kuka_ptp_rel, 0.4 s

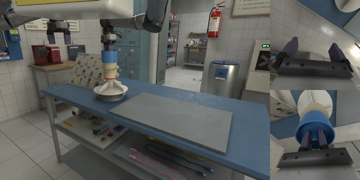R joints 68 -6 -81 71 66 -93 98, 495 146 317, 0 0 -100, -38 -93 0, 23. L joints 1 64 -4 144 72 -109 52, 290 344 375, 0 0 -100, 0 -100 0, 94. Torso joints 509. Base. Camera -438 -314 404, 90 27 -33, 29 -96 1

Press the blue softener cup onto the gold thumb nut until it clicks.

R: PTP_REL {A1 -0.81, A2 0.05, A3 -0.42, A4 -0.32, A5 -0.60, A6 0.70, A7 -0.19}
R: GRIP(15.3)
L: PTP_REL {A1 -0.15, A2 0.06, A3 0.16, A4 0.15, A5 0.13, A6 -0.02, A7 0.11}
